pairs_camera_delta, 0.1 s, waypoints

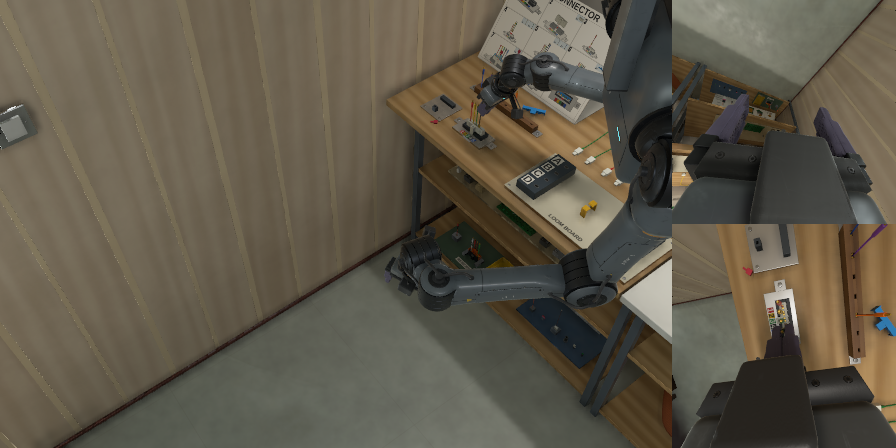R 421 -326 2053, -19 32 93, 81 -47 33, 5. L 169 144 1645, -1 39 92, -85 -49 20, 94. Base. Camera 1496, -6 -64 -76

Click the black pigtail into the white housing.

R: position x=+0 y=+2 z=+2 rotation rx=-0.2 ry=-0.1 rz=+0.2 grip=-5 | L: position x=+0 y=+0 z=-1 | base forward=+0 left=+0 turn_left=+0.0
